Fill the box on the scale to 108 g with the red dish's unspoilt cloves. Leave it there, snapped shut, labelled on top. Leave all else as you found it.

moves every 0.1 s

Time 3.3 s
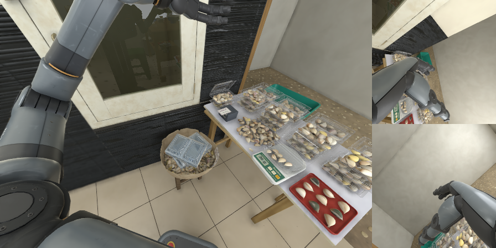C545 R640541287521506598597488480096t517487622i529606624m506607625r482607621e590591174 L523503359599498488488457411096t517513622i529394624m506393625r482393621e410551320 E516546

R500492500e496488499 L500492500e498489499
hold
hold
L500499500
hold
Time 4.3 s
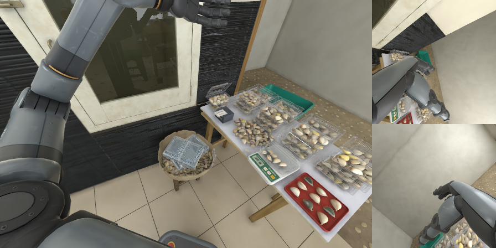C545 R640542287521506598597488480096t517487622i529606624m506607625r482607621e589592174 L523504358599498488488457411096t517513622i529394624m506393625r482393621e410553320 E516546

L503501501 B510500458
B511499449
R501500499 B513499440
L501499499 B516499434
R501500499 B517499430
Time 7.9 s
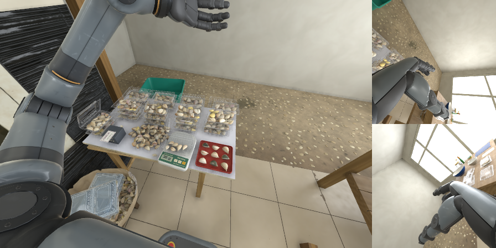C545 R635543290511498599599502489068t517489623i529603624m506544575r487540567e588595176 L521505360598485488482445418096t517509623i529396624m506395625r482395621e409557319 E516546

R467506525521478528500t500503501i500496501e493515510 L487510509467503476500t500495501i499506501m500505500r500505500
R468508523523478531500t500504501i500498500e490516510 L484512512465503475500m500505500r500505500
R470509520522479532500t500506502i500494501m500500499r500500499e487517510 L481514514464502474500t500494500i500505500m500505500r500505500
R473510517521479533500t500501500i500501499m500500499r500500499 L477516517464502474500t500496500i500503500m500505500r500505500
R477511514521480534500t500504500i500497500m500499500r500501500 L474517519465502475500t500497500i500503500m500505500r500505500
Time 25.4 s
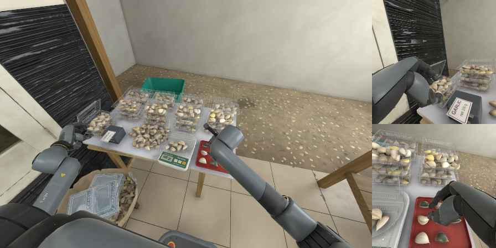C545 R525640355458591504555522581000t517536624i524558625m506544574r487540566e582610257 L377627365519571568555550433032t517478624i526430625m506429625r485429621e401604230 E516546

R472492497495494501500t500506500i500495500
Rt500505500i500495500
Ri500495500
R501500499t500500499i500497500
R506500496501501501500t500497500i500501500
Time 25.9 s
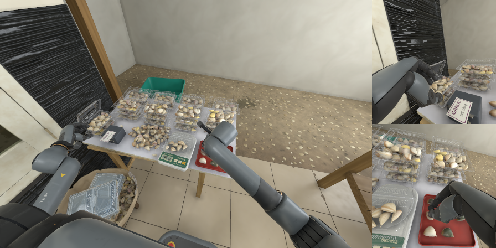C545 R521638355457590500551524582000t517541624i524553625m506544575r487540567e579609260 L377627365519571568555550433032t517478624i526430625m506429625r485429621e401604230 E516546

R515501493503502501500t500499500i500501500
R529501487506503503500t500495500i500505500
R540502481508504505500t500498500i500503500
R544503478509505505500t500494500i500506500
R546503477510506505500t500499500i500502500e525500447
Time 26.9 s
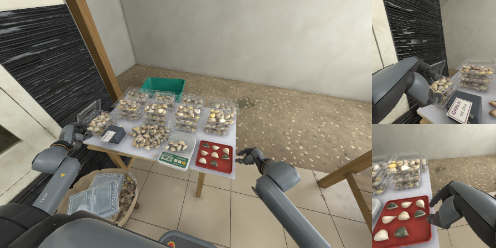C545 R561640336446578533562510578012t516527624i525566625m506544575r487540567e597609216 L377627365519571568555550433032t517478624i526430625m506429625r485429621e401604230 E516546

R513501493503502502500
R506501497
hold
hold
hold
R497502508499501498500
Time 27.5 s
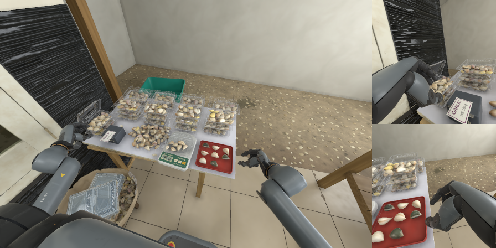C545 R564640335446576535563510577018t516522624i526570625m506544575r487540567e597608211 L377627365519571568555550433032t517478624i526430625m506429625r485429621e401604230 E516546

R495504517497503495500
R493507526495506492500e491510536
R491508532494507491500t500501500i500499500
R490508533494507491500
R491507530494506491500
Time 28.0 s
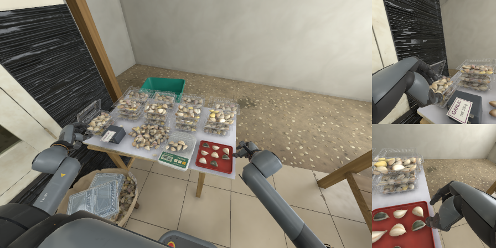C545 R560644349460586532571507570017t516523624i526570625m506544575r487540567e591613230 L377627365518571568555550433032t517478624i526430625m506429625r485429621e401604230 E516546

R493505522496504493500
R496502513498503496500
R499501505
hold
hold
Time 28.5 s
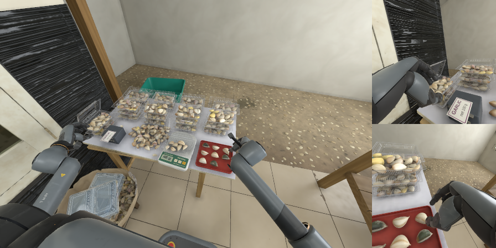C545 R559646355468590530575505566017t516523624i526569625m506544575r487540567e587613240 L377627365519571568555550433032t517478624i526430625m506429625r485429621e401604230 E516546

R496507503497503499500t500499500i500501500
R491515506494507498500
R489519507495507498500
R492521505496505499500
R496520503
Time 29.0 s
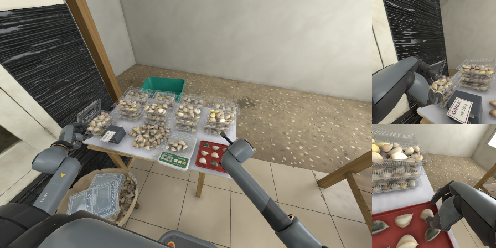C545 R555654358472592526581508558018t516522624i526570625m506544575r487540567e581615246 L377627365519571568555550433032t517478624i526430625m506429625r485429621e401604230 E516546

R498516501
R499509500500500500500
hold
Ri500501500
Rt501504500i500497500
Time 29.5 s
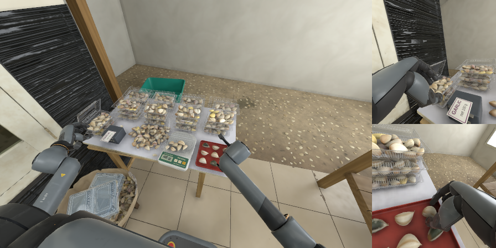C545 R555658359473593526581507558018t516522624i526570625m506544575r487540567e579615246 L377627365519571568555550433032t517478624i526430625m506429625r485429621e401604230 E516546

Rt500506500i499495500
hold
Rt500505500i499494500
Rt500505500i499494500
Rt500505500i500498500
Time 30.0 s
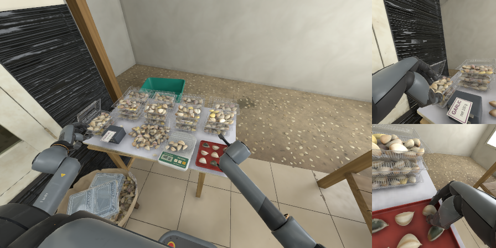C545 R555658359473592526581507558010t517528624i525566626m506544575r487540567e579615246 L377627365519571568555550433032t517478624i526430625m506429625r485429621e401604230 E516546

Rt500504499i499494498r500500499
Rt501509497i499490496m500500497r500500497
Rt501513496i499485495
Ri499487496m500500497r500500497
Rm500500497r500500497
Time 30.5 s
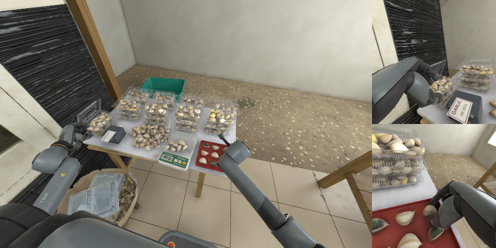C545 R554658358472592526581508558008t516529624i525564625m506544572r487540564e579615246 L377627365519571568555550433032t517478624i526430625m506429625r485429621e401604230 E516546

Rm500500497r500500497
Rm500500497r500500497
R501501499
R501492499m500500497r500500497e505497501
R498481499
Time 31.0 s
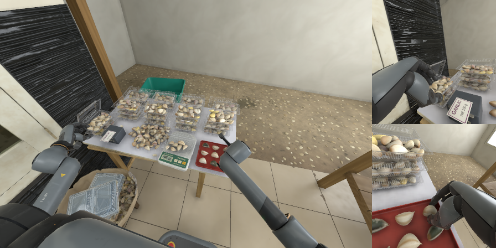C545 R554657358472593526581508558008t515529623i525564625m506544568r487540560e580615246 L377627365519571568555550433032t517478624i526430625m506429625r485429621e401604230 E516546

R484473499498496501500t503509498i499491498m500500497r500501498
R469472498496492502500t503506499i499495499m500500497
R458476497495489503500m500500498r500502499
R453480496494487503500m500501500r500501500e490497517
R451481496494487504500m500500501e489496520
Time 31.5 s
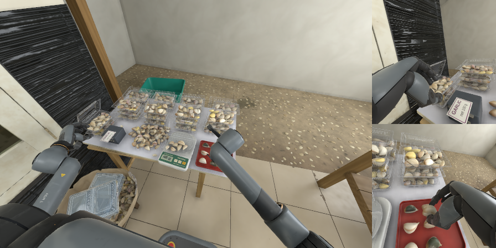C545 R535643356465593513569517570009t516528624i525564625m506545565r487542558e577614253 L377627365519571568555550433032t517478624i526430625m506429625r485429621e401604230 E516546

R450482496493487504500i499493498
R450485497493486504500e485493522
R450488497493485504500i499494498e492487525
R453493497493484505500t502508498i499493498e495486525
R458499497493485505500t502509498i499492498m500500499e497484525
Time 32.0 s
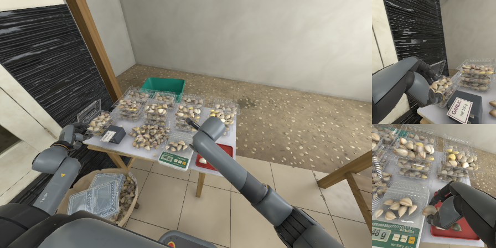C545 R507636353458590490546531583009t516528624i525564625m506544565r487542558e571609265 L377627365519571568555550433032t517478624i526430625m506429625r485429621e401604230 E516546

R465507498493487504500t503511497i499490497r500501499e499485521
R474514499495490503500t503512497i499489496m500501499e501486517
R486518499t503513497i499487496m500501499e502493508
R497517500499499501500t502510498i499490497
R502511500t501503499i500497499m500499500
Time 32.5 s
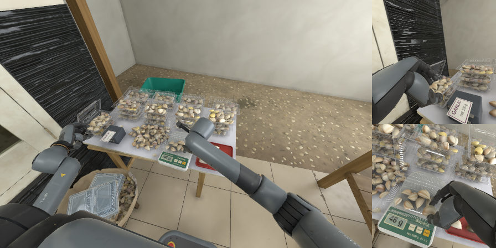C545 R498644352457587478534538586009t516529624i525564625m506545564r486543557e571603273 L377627365519571568555550433032t517478624i526430625m506429625r485429621e401604230 E516546

Rt500499500i500501500
R501501500501500500500t500499500i500502500
Rt500498500i500502500
Rt500498500i500502500
Rt500496500i500504500m500500501r500499501
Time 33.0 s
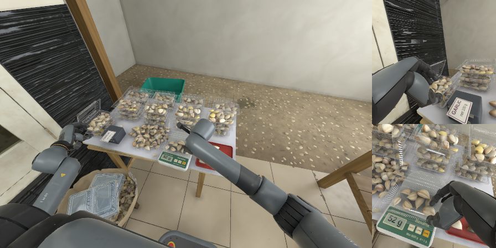C545 R498644352456588479534538586013t516526624i525567625m506544564r486543557e571604272 L377627365519571568555550433032t517478624i526430625m506429625r485429621e401604230 E516546

Rt501497500m500500505r500499504
Ri500502500m500499507r500499505
Rm500499507r500499505
Rm500500506r500499505
Rr500499504
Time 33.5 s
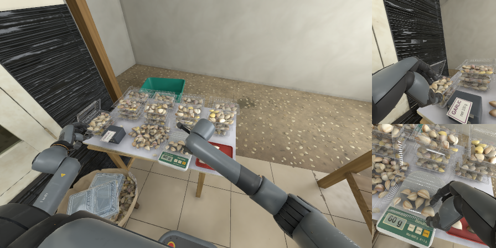C545 R498644352456588479534538586016t517524624i526570625m506543573r487541564e571604272 L377627365519571568555550433032t517478624i526430625m506429625r485429621e401604230 E516546

Rr500499503
Rr500499502
Rm500500501
R500498500
R500488500
R501478500
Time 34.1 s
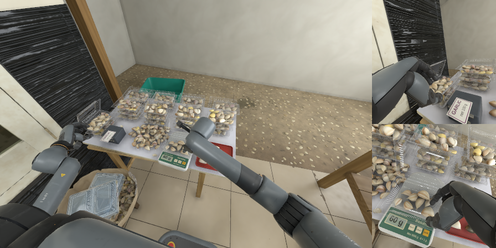C545 R498641352456588479534537586016t517524624i526570625m506543575r487540566e571603272 L377627365519571568555550433032t517478624i526430625m506429625r485429621e401604230 E516546

R509477499502500499500
R520482499504501498500
R533493498506502497500
R542503497509502497500
R545509497510502497500
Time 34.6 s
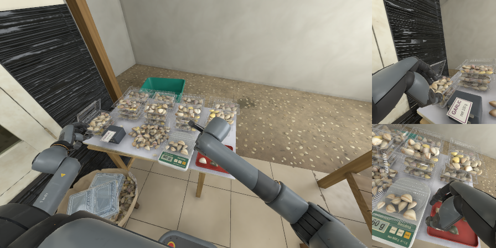C545 R514636351460591491538526589016t517524624i526570625m506543575r487540566e580604267 L377627365519571568555550433032t517478624i526430625m506429625r485429621e401604230 E516546

R545512497509502496500e530502472
R544514497509502496500e528501472
R543515497509502496500e524501470
R541515497509502497500e521501471
R536513497508502497500e517500474
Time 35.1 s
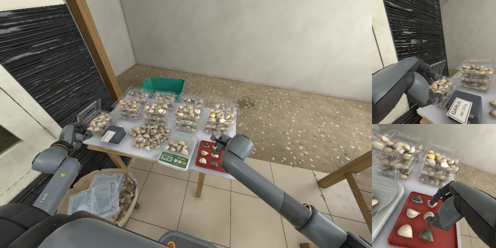C545 R535643351466594507542509590016t517524624i526570625m506543575r487540566e594605251 L377627365519571568555550433032t517478624i526430625m506429625r485429621e401604230 E516546

R526510498505501498500
R515506499503501499500
R507502500
hold
hold
hold
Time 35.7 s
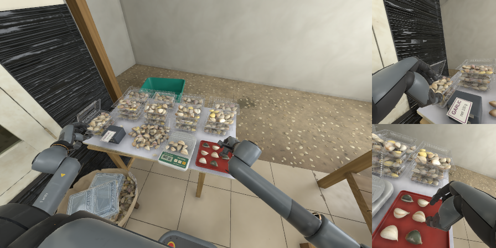C545 R543646350467594512544503590016t517524624i526570625m506543575r487540566e598605246 L377627365519571568555550433032t517478624i526430625m506429625r485429621e401604230 E516546

R493509502499499500500
R486518504497498500500
R486521504497498501500
R491521503
R495518501
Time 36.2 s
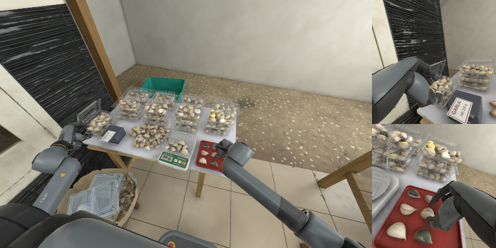C545 R538655352467594508542507591016t517524624i526570625m506543575r487540566e593607248 L377627365519571568555550433032t517478624i526430625m506429625r485429621e401604230 E516546

R498515500500500500500
R499509500
hold
hold
Rt500503500i500498500
Rt500505500i499495500
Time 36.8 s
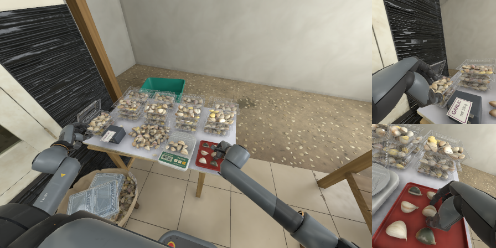C545 R538658352467594509542506591016t517523624i525569625m506543575r487540566e592608248 L377627365519571568555550433032t517478624i526430625m506429625r485429621e401604230 E516546

hold
Rt500505500i499495500
Rt500505500i499494500
Rt501504499i500496499
Rt501509497i500492497m500500498r500501498
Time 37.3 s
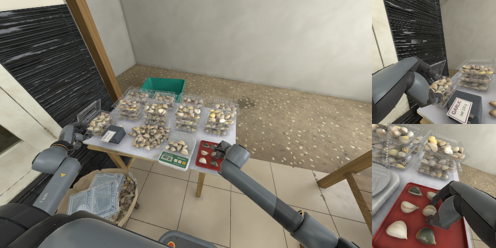C545 R538658352466594509542507591011t517526624i525564625m506543575r487540566e592608249 L377627365519571568555550433032t517478624i526430625m506429625r485429621e401604230 E516546

Rt501514496i499488495m500500497r500500497
hold
Rm500500497r500500497
Rm500500497r500500497
Rm500500497r500500497
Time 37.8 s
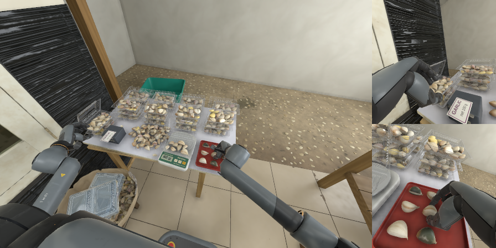C545 R537658352466594508541507591010t516527623i525562624m506544571r487540562e592608249 L377627365519571568555550433032t517478624i526430625m506429625r485429621e401604230 E516546

Rm500500497r500500497
R501501500
R501492500m500500497r500501497e504496502
R498481500e505495503
R487470501503503501500t503509498i499493498m500500497e498499505
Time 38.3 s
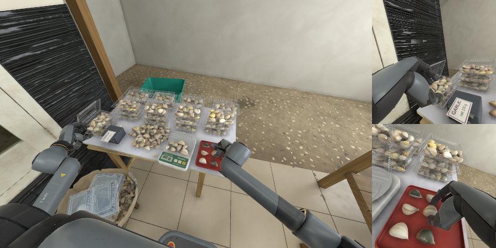C545 R536652352466594509542507590009t515527623i525563624m506544566r487541558e593607249 L377627365519571568555550433032t517478624i526430625m506429625r485429621e401604230 E516546

R474466501505507502500t504506499i500496499m500501498r500501499e487505507
R464467502507510503500r500501500e478509509
R457471503508511503500m500501500
R453478503509512503500t501507498i499493498
R450485504509513504500t501506499i500495499
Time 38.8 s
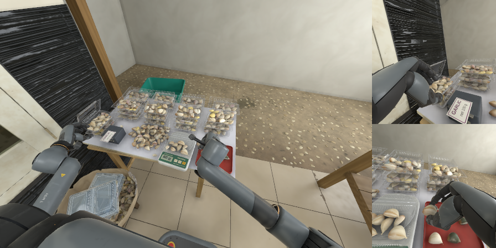C545 R515637354465589529560497580010t517527623i525564625m506545565r487542558e580612254 L377627365518571568555550433032t517478624i526430625m506429625r485429621e401604230 E516546

R448494504509513504500t501507498i500493498e457508513
R449501503510513503500t501506499i499495499e458505512
R462510502508509503500i499494499e467503506
R478518501505505502500t501508499i499492498e481502501
R491521500t502509498i499491497m500500499
